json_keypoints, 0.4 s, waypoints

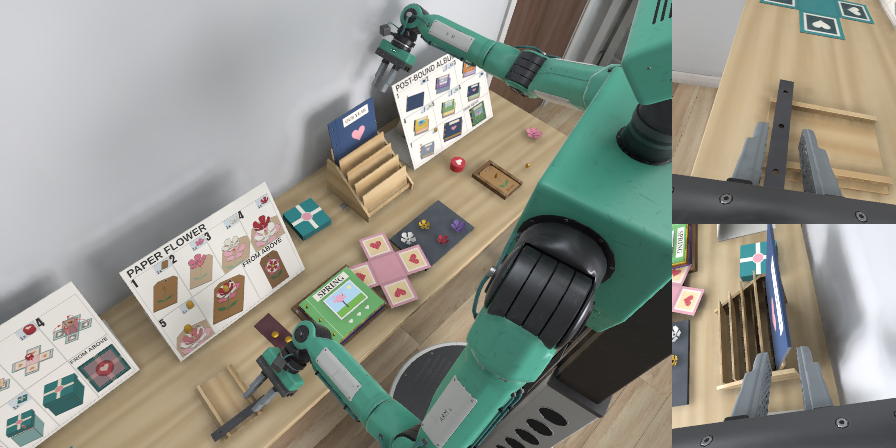R 723 -396 1099, 9 63 -77, 98 -19 -3, 24. L 467 490 867, 22 82 -53, 97 -25 2, 28. Base. Camera 112 671 2068, 34 -48 -81, -80 -60 1
{"right": {"points": [711.3, -471.5, 1191.5, 701.0, -391.8, 1099.7, 744.2, -400.0, 1098.3]}, "left": {"points": [440.8, 392.0, 930.5, 490.7, 484.1, 867.2, 444.0, 496.1, 866.3]}, "base": [0.0, 0.0, 0.000]}

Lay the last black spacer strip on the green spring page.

{"right": {"points": [711.0, -471.8, 1191.7, 700.7, -392.1, 1099.9, 743.9, -400.3, 1098.5]}, "left": {"points": [446.2, 412.7, 890.5, 496.1, 504.3, 826.4, 449.5, 516.5, 825.7]}, "base": [-0.1, -0.1, 0.000]}
